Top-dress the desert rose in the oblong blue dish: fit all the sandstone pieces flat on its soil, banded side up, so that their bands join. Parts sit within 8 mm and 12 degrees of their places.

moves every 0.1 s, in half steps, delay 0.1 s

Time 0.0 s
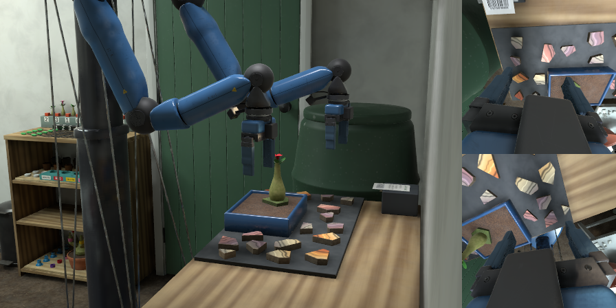C512 R514581587500600500447500415094e439546602 L579581667500600500447500415094e505542688

hold
R495502498 L496500495500498500500
R487508495 L491500489500496500500
R462524483 L478498468500488500500
R430540469 L461498439500478500500
R405550456500498500500 L443500413500472500500
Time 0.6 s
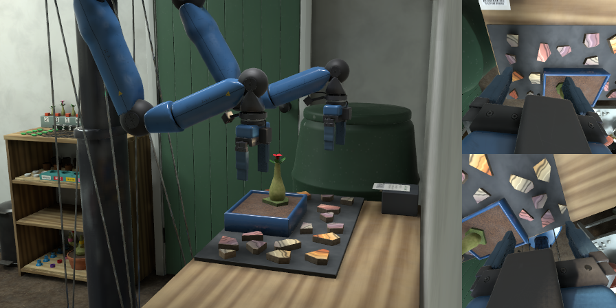C512 R508585584500600500447500415094e436548602 L576581662500600500453500412094e503543687

R389550450 L433500400500468500500
R385538449500498500500 L432508397500464500500
R385520449 L432520397500462500500
R387508449 L432534398498464501500
R387502450498498501500 L432542398498464501500
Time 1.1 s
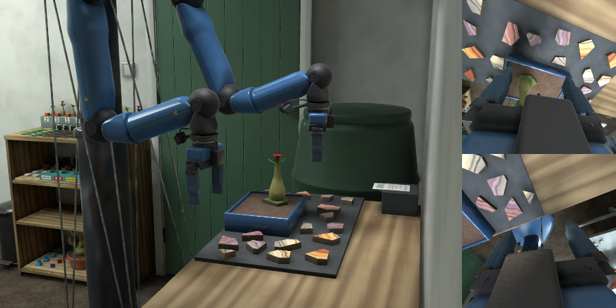C512 R475595569500600501449501414094e407553608 L555585631500600501487501401094e493545677

R393500453 L437544403498464501500
R400500456 L442540412498468501500
R427500466 L458530433498478501500
R459500481 L477516462500488500500
R483500492 L492506486500494500500
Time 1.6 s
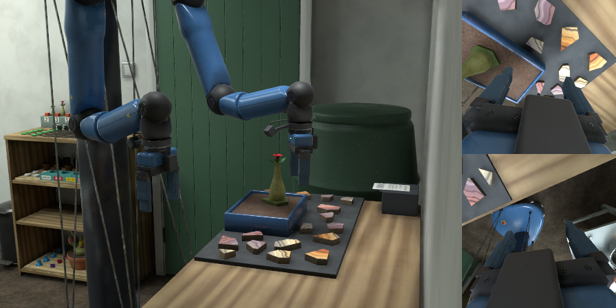C512 R453595560501600500449501414094e399553616 L542594611500600501511501401094e490544671

R497498497 L500502496
hold
R500500500500498500500
hold
R500500500500500500500
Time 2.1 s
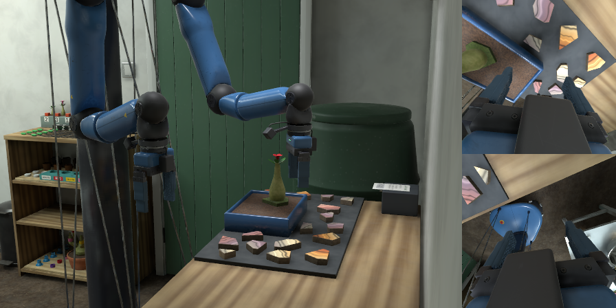C512 R452595559500600500450500413094e398553617 L542595610500600501513501401094e490543670

B503501506
B510506520
B518511538
L508504503498500501500 B524515551
B526517556
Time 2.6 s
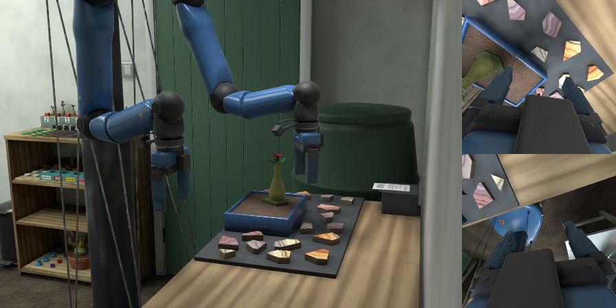C512 R469595563501600500459500409094e411553615 L554594623500600500523500403094e496544677

B525516552
B519512540
B510506522
hold
hold
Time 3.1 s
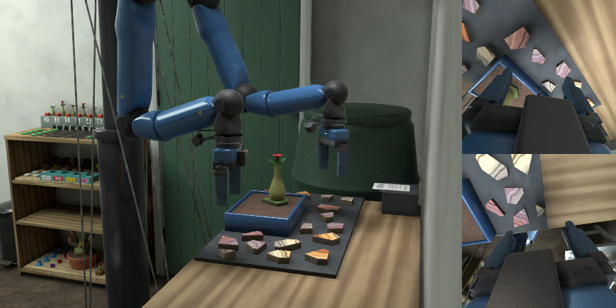C512 R495595572499600500471499404094e428553615 L571596642499600499535500406094e505544687

hold
R499500498
hold
hold
hold
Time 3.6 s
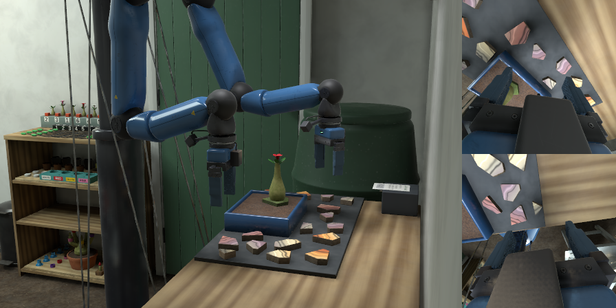C512 R492595570500600500470500404094e427553615 L569595641500600500535500406094e504544687

hold
hold
hold
R500504500 L500504500
R503518501e500518500 L503518501e500518500
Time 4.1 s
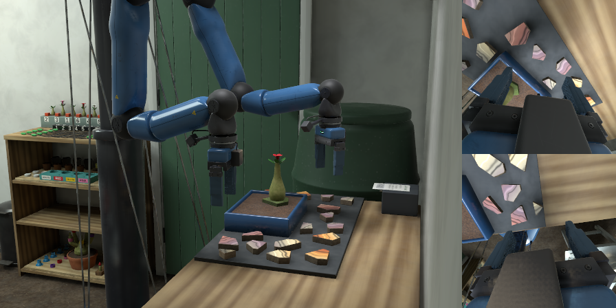C512 R492595570500600500470500404094e428553615 L569595641500600500535500406094e504544687

R503534501e500536500 L503536501e500536500
R500544500e500544500 L501546502e500544500
R500548500e498542501 L500548500e500542500
R498546501e498540501 L497546499e500542500
R498536501e500540500 L497536499e500540500
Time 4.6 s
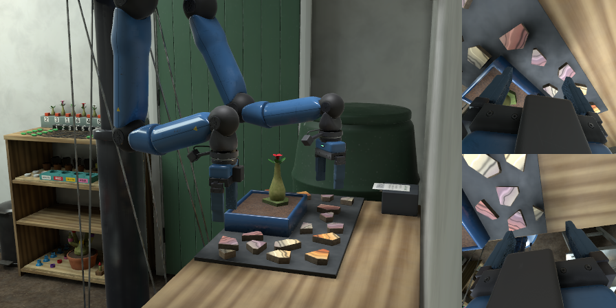C512 R492606571500600500471500404094e427561615 L569606641500600500535500406094e504552687

R500520500e502534499 L500520500e500534500
R500506500
hold
hold
hold
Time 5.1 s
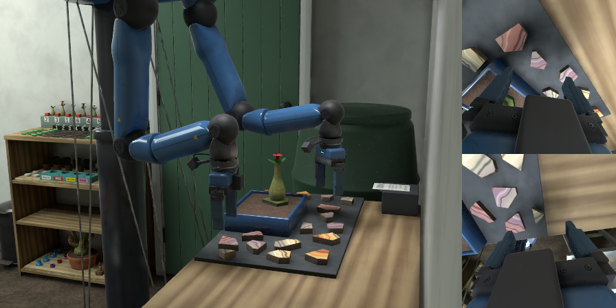C512 R492610571500600500471500404094e428568615 L569610641500600500535500406094e504559687

hold
R500504500500500500460 L500504500500500500460
R500512500500500500460 L500514500
R500530500500500500460 L500530500
R500546500500500500460 L500546500
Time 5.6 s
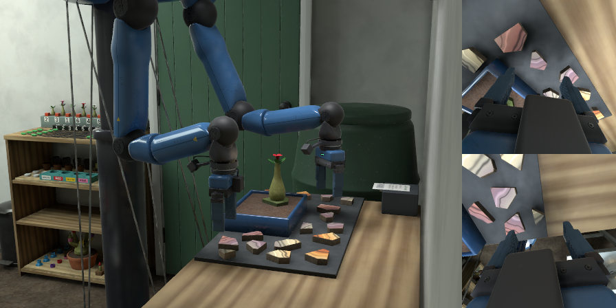C512 R492612570500600500471500404078e427568615 L569612641500600500535500406079e504559687

R500552500500500500467 L498552501
R500548500 L498548501
R500534500 L500534500
R500518500 L502518499
hold
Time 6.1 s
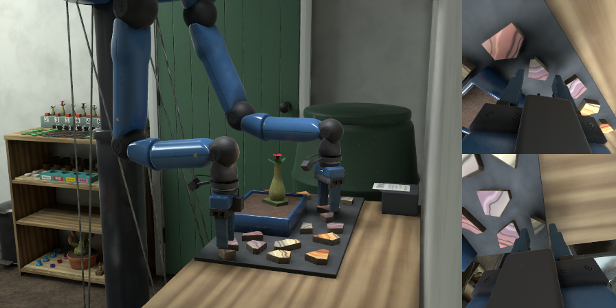C512 R492624570500600500471500404038e426567616 L569624641500600500535500406054e504559687

R500500500
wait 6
R501500502
hold
hold
hold
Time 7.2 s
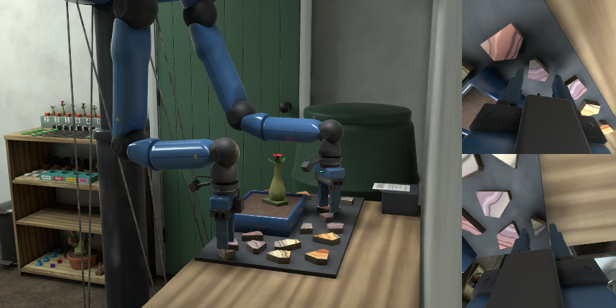C512 R492624571500600500471500404038e426567616 L569624641500600500535500406054e504559687

R500498500 L501508502500498500500
L501518502
L498522501
L498522501
L500518500
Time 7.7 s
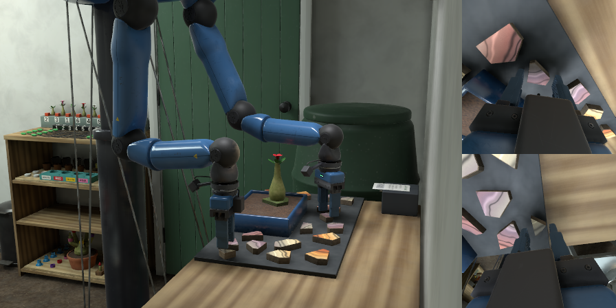C512 R492624571500600500471500404038e426567616 L569629641500600500536500407054e505559687

R500500500 L500510500500500500460
L500504500500500500460
L500500500500500500460
L500498500500500500460
L500500500500500500490
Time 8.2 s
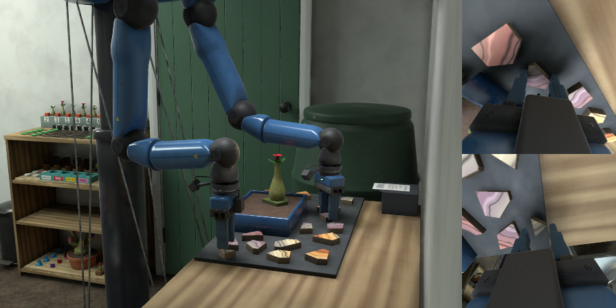C512 R493624571500600500471500404038e426567616 L569630641500600500536500407042e505558687

L500500500500500500490
L500498500500500500490
L500490500
L498480501
L493456499500498500500
L485432491500494500500
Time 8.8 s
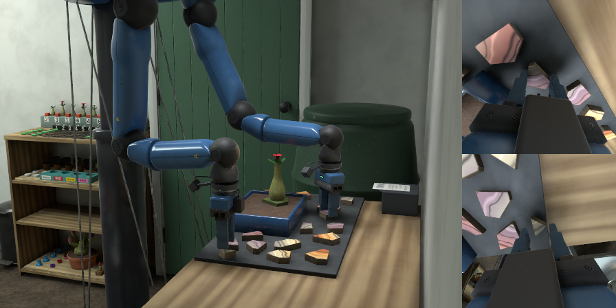C512 R493624571500600500471500404038e426567616 L569627641500600500536500407042e505559687

L465426478500486500500
L441436464500478500500
L419458452500468500500
L403482446501462502500
L395496447501460502500
